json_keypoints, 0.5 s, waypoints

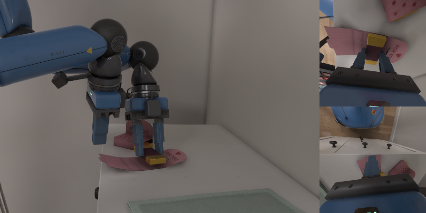R 357 -36 69, -5 25 -97, -18 95 26, 0. L 475 -20 32, 5 -26 -97, 98 19 0, 40. Camera 306 -757 275, 24 95 -18, 97 -24 5
{"right": {"points": [362.7, -66.2, 184.9, 358.8, -45.5, 66.3, 355.3, -26.5, 71.4]}, "left": {"points": [469.3, 10.5, 147.9, 504.6, -14.9, 32.2, 446.1, -26.0, 32.1]}}

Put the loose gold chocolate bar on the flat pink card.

{"right": {"points": [362.5, -66.1, 185.0, 358.8, -45.5, 66.4, 355.2, -26.4, 71.5]}, "left": {"points": [463.9, 11.6, 134.4, 497.0, -14.4, 18.6, 441.8, -24.2, 18.6]}}
